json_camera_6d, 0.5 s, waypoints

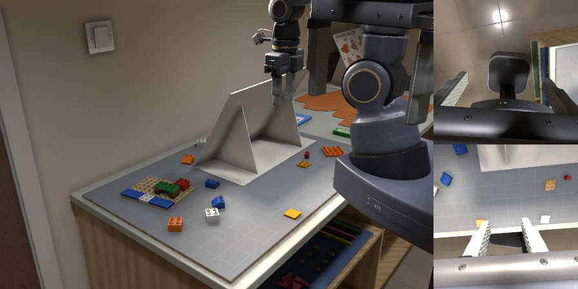R 172 -121 1062, 2 92 39, 66 -30 68, 46. L 148 -49 417, 3 92 39, -56 -31 77, 110. Base. Camera 577, -3 -92 -39
{"right": {"position": [0.172, -0.121, 1.062], "rotation": [-0.747, -0.243, 0.619, 0.665, -0.304, 0.682], "gripper": 0.046}, "left": {"position": [0.148, -0.049, 0.417], "rotation": [-0.831, 0.241, -0.502, -0.556, -0.313, 0.770], "gripper": 0.110}, "base": [0.000, 0.000, 0.000]}

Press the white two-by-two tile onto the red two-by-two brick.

{"right": {"position": [0.318, -0.005, 1.135], "rotation": [-0.687, -0.270, 0.675, 0.726, -0.288, 0.624], "gripper": 0.046}, "left": {"position": [0.147, -0.049, 0.418], "rotation": [-0.831, 0.239, -0.503, -0.556, -0.312, 0.770], "gripper": 0.110}, "base": [0.000, 0.000, 0.000]}
